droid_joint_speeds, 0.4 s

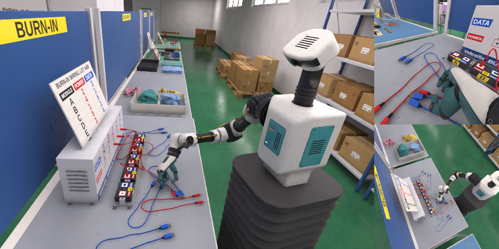R joints -12 42 117 68 -58 9, 378 -241 882, -13 53 -84, 97 24 0, 11, tips 17 29 107, 18 65 108, 6 44 74, -10 41 66, -21 39 60. Torso joints 402. Base. Camera 607 555 1619, -31 -84 -44, -95 31 8

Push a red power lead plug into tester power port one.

[0.04, -0.33, 0.02, -0.27, -0.18, -0.03, 0.89, 0.000, 0.000, 0.000, 0.000, 0.000, 0.000, 0.000, 0.000, 0.000, 0.000, 0.000, 0.000, 0.000, 0.000, 0.000, 0.000, 0.000, 0.000, 0.000]
